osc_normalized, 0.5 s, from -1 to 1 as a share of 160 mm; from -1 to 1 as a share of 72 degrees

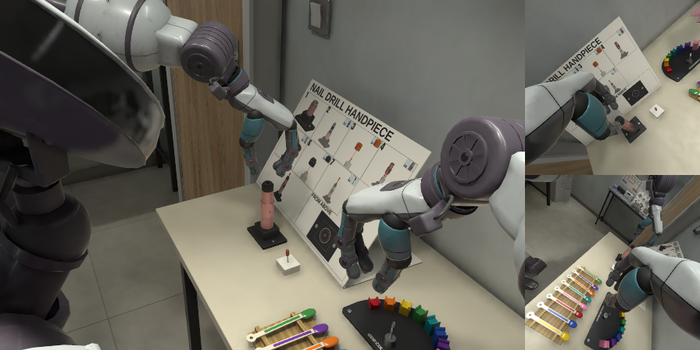R 543 -64 196, 1 -1 -100, 0 100 -1, 17, tips 21 39 153, 34 77 155, 9 77 154. L 607 284 180, -6 0 -100, -94 34 5, 29, tips 22 -33 153, 34 -82 155, 9 -82 154. Camera 155 -376 628, 48 72 -51, 84 -55 1

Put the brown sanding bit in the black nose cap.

[0.000, 0.000, 0.000, 0.000, 0.000, 0.000, 0.71, 0.000, 0.000, 0.000, 0.000, 0.000, 0.000, 0.000, 0.000, 0.000, 0.000, 0.000, 0.000, 0.000, 0.000, 0.000, -0.10, -0.003, 0.250, 0.006, -0.052, -0.250, 0.009, -0.008, 0.183, -0.308]
